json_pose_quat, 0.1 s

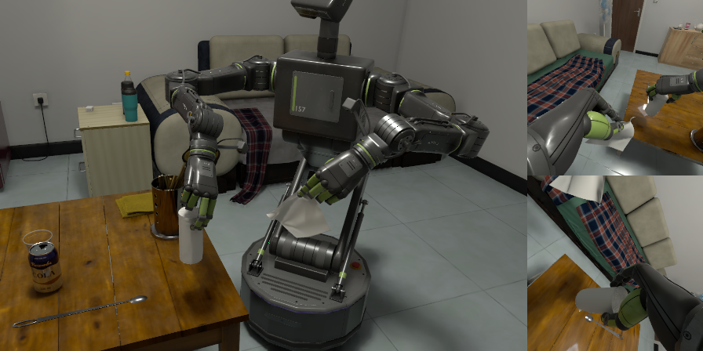R 658 -108 784, 22 -28 -93, 72 69 -3, 50, tips 15 10 124, 24 74 125, 7 77 126, -10 43 56, -22 42 51. L 602 133 884, -11 -64 -76, -98 18 -1, 0, tips 15 -39 125, 18 -52 126, 6 -45 63, -10 -43 56, -22 -42 51. Camera 1427 360 1323, -84 -33 -43, -39 92 5
{"right": {"position": [0.658, -0.108, 0.784], "rotation": [0.159, 0.384, 0.905, -0.086], "gripper": 0.050, "thumb": [0.015, 0.010, 0.124], "index": [0.024, 0.074, 0.125], "middle": [0.007, 0.077, 0.126], "ring": [-0.010, 0.043, 0.056], "little": [-0.022, 0.042, 0.051]}, "left": {"position": [0.602, 0.133, 0.884], "rotation": [0.261, 0.601, -0.721, 0.225], "gripper": 0.000, "thumb": [0.015, -0.039, 0.125], "index": [0.018, -0.052, 0.126], "middle": [0.006, -0.045, 0.063], "ring": [-0.010, -0.043, 0.056], "little": [-0.022, -0.042, 0.051]}}

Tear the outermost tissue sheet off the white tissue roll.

{"right": {"position": [0.663, -0.110, 0.757], "rotation": [0.155, 0.416, 0.887, -0.129], "gripper": 0.036, "thumb": [0.016, 0.028, 0.122], "index": [0.023, 0.067, 0.125], "middle": [0.006, 0.069, 0.124], "ring": [-0.011, 0.043, 0.056]}, "left": {"position": [0.602, 0.134, 0.884], "thumb": [0.016, -0.052, 0.121], "index": [0.019, -0.041, 0.122], "little": [-0.021, -0.041, 0.051]}}
